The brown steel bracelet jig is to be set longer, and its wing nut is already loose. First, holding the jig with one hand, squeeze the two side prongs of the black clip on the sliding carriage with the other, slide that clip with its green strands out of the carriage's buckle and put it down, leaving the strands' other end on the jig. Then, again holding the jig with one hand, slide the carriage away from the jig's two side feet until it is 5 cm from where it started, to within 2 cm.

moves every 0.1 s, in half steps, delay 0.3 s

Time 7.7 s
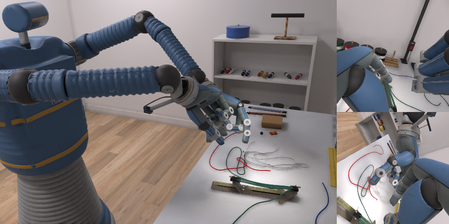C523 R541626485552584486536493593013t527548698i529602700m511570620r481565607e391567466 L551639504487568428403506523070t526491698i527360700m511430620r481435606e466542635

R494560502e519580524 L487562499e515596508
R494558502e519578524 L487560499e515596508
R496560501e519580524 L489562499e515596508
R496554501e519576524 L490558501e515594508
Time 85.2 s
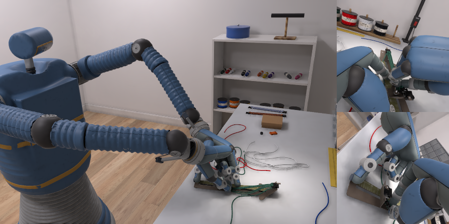C523 R548679484543589483558487580000t523570695i531592697m511572601r481569590e397608473 L542680498483564425403502523090t529504699i527348702m511428603r481431591e463574621

R495498504
R496494501
R498488499i500495498
R497482497
R496476493
R493474492i500496499 Lt498499500m500500499r500500499
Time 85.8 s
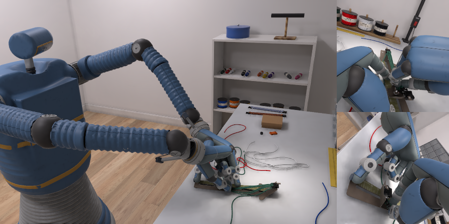C523 R548679484543589483558487580000t524570694i531592697m511572601r481569590e397608473 L542680498483564425403502523090t529504699i527348702m511428603r481431591e463574621

R493476490
R493480490t501501500i500499500
Rt502504499i501495498
Rt501492504i499506503m500499519r500495517
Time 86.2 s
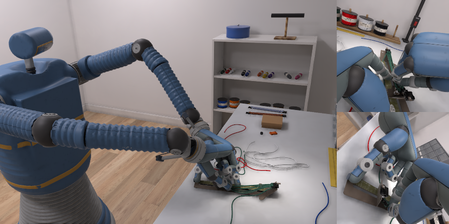C523 R548677483543589483558487581000t527574693i530590697m511571601r481569590e397607473 L542680498483564425403502523090t529504699i528348702m511428603r481431591e463574621

Rt501494504i499504503
Ri499502502m500500514
R494496502i500495500 Lr500500501
Ri501494500
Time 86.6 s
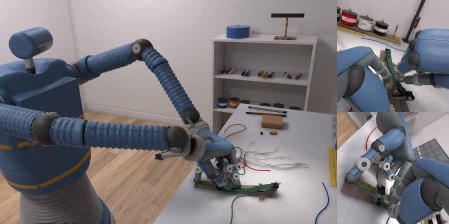C523 R548675481543589483558487580000t526568697i529596699m511569612r482565600e397606473 L542680498483564425403502523089t529503699i527347702m511428602r481431591e463574621

Ri501494500
Ri501494500
Ri501494500 L496496501500500500500
Rt500501499i500497499
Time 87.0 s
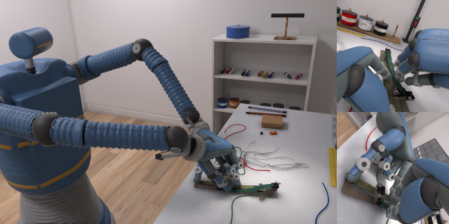C523 R548675481543589483558487580000t527566698i529593700m511570619r481564607e397606473 L542680498483564425403502523089t529503699i527347702m511428602r481431591e463573621

Rt501507497i501492497m500500498r500501497
Rt501514495i502487495m500499495r500500495 Lm500500501
Rt502517494i503484494m500499495r500500495 L494498502t498500500
R492494502t501515495m500500496r500500496
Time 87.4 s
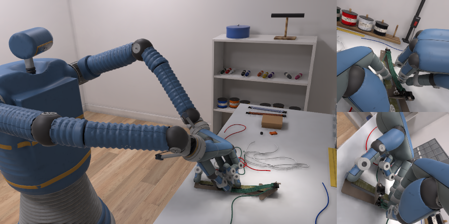C523 R548675481543589483558487580000t527565698i530588701m511570619r481564607e397606473 L542680498483564425403501523090t529503699i527347702m511428602r481431591e463574622

R493494506501504502500t501509496i502491496m500500499r500500499
R493494510504510505500t500494499i499504499m500500503r500500503 Lt498499500
R492494515505514509500t500483500i498515501m500500506r500500506 Lm500500499
R489494520507518510500t499481501i498516502 Lr500500499
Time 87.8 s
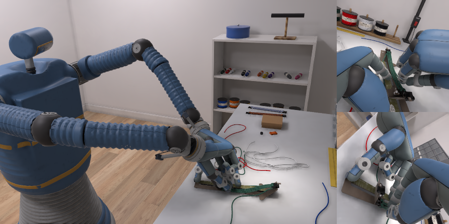C523 R548675481543589483558487580000t527567697i531586700m511569614r481565601e397606473 L542680498483564425403501523090t528504699i527347702m511428603r481431591e463574622

R489496520507520510500
R489502518507520510500t500495500 Lm500500499
R490508515505516509500
R491512513504512507500
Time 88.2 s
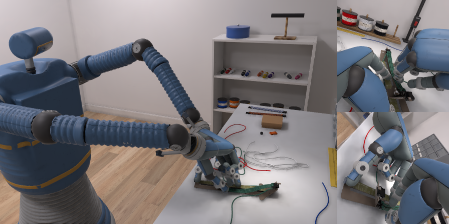C523 R547675483538591483564488576010t526550697i529601701m511570619r481565606e397603474 L542680498483564425403501523089t528503699i527347702m511428602r481431591e463573622

R492510509t500500501
R491510505
R492508502 Lm500500501
R492508500t500501500
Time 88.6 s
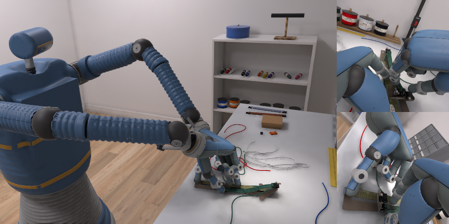C523 R546677485532593482571489569013t526548697i529603701m511570620r481565606e398601475 L542680499483564425403501523089t528503699i527347702m511428602r481431591e463574622

R494504502 Lr500500501
hold
hold
hold
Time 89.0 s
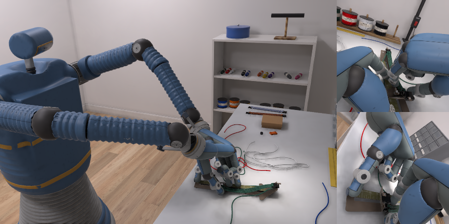C523 R546679485531593482572489569013t526548698i529603701m511570620r481565606e398602474 L542680499483564425403501523089t528503699i527347702m511428602r481431591e463574622

R495498504496494501500t500503500i500498500
R493498504494488500500t500503499i500496499m500500499r500500499
R493498504494488500500t501506498i501493498m500500496r500500496
Rt501508498i502491498m500499495r500500495
Ri501492498m500499495r500500495
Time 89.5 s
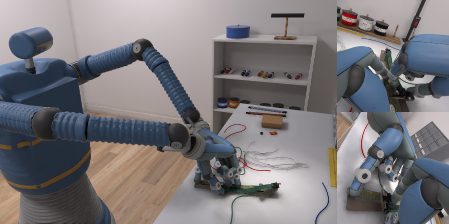C523 R546679485531593482570490570010t526550698i529601701m511570619r481565606e398602475 L542680499483564425403501523089t528503699i527347702m511428602r481431591e463574622

Rt500503500i500496499m500500495r500500495
Rt500501500i500498499m500500495r500501495
Ri500497500m500500495r500501496
Ri500496499m500500495r500501496
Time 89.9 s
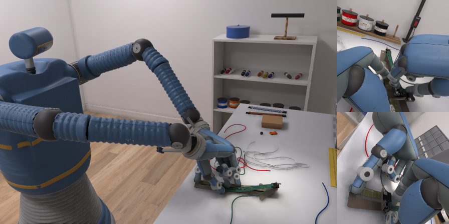C523 R546679485532593482568491573004t527553697i529597700m511569613r481565600e398603476 L542680499483564425403501523089t528503699i527347702m511428602r481431591e463574622

Rt500503499m500501496r500501497
Ri501495499m500501497r500502497
Rm500501497
Ri501495499m500501498
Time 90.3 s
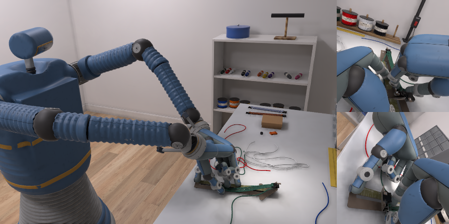C523 R546679485532593482568491573005t526552697i529597700m511570607r481566594e398603476 L542680499483564425403501523089t528503699i527347702m511428602r481431591e463574622

Rt501504500m500501498r500500499
Rt501504499
R496492499498498499500t501505499i501494498m500500498r500501499
R494490495495496497500r500501499
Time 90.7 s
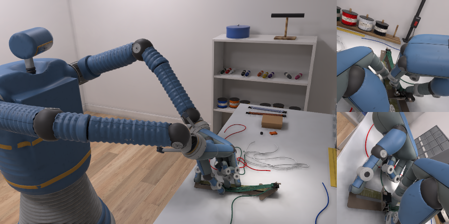C523 R546679485532593482568491573005t526552697i529596700m511571604r481568592e398603476 L542680498483564425403501523089t528503699i527347702m511428602r481431591e463574622

R495486491492492494500t501505499m500500499r500501499
R496486485490492493500r500500499
R496486478487490491500t500502500i500497500
R494488473487490489500t500499500i500500501m500500502r500499501
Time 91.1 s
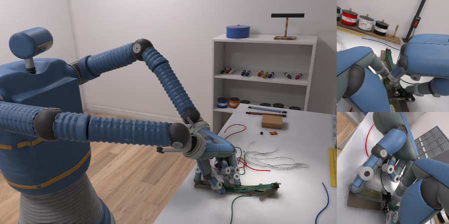C523 R546679485533593481567491574004t526554697i530595699m511571602r481569591e398603476 L542680498483564425403501523089t528503699i527347702m511428602r481431591e463574622

R495490468487490489500m500500503r500499503
R492496467487490489500t500501500i500499500m500499504r500499504
R493502469487490491500t500502500i500498499r500499502
R492508473487490491500t500501501i500498501m499499515r500497513
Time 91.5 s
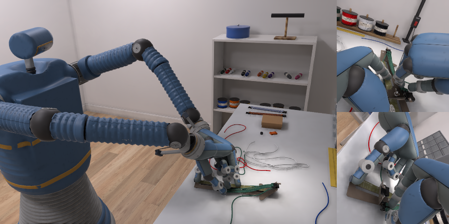C523 R546677481538590477563493578000t527556697i530592699m511571603r481568591e397602473 L542680498483564425403501523089t528503699i527347702m511428602r481431591e463574622

R494510479487490491500t500501501
R493512483487490491500t500502501i500498501
R493512490490492493500t499504500i500494500
R494508493492494494500t499504500
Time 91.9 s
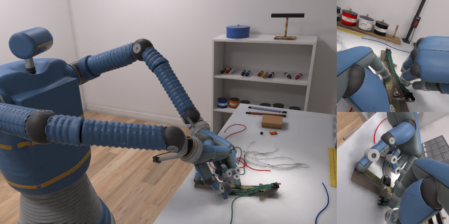C523 R546678476545585473558496582000t527557698i530591700m510570617r481564604e394603469 L542680498483564425403501523089t528503699i527347702m511428602r481431591e463574622

Rt500504500i501495499
Rt500504500
Rt500504500i500499500
Rt500501499i500498499
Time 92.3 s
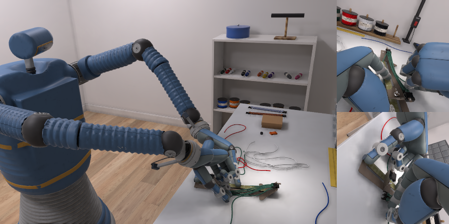C523 R546680474549582470554498584000t526561698i530585700m510570620r481565606e393604467 L542680498483564425403501523089t528503699i527347702m511428602r481431591e463574622

R494492502t500502499i500495499m500500496r500500497 L494494502
R494480502501496502500t501503499i501495499m501499495r500500495 L494488502
R493466504503492503500t500502499i500497499 L490482503
R490448509506488505500t500497500i499506501m500499500r501500500 L485480504
R484438517506486505500t500489500i498515501m500501504r500500504 L478482504t500507498i500494498m500500513r500502511
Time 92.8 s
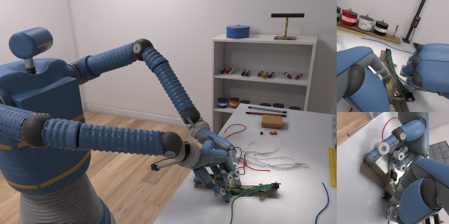C523 R546680474549582470554498584000t526562698i530585700m510570619r481565605e393604467 L542680498483564425403501523089t528503699i527347702m511428602r481431591e463574622

R475430530506484505500t500485501i498517501r500500505 L472490504499500498500t500507499
R469428542506484505500t500489500i498514499m500501503 L470498504499500496500t500505499r500501509
R460434555506484507500i499506499 L476508505m500501507r500502506
R458446562506484507500i500502499 L484508503i500493498
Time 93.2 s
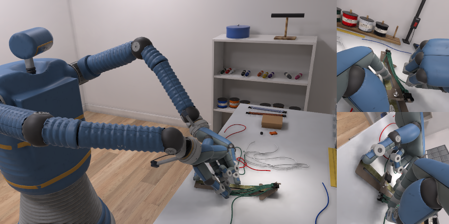C523 R545675475549584475550497587000t526558698i530590701m511569617r482565604e393603467 L541678499483564425403501523090t527504699i527347702m511429606r482432594e462571622

R457466567507484508500t500499500 L494510502
R461482561506484507500 L496510499
R469500551506486507500
R477510536506488507500
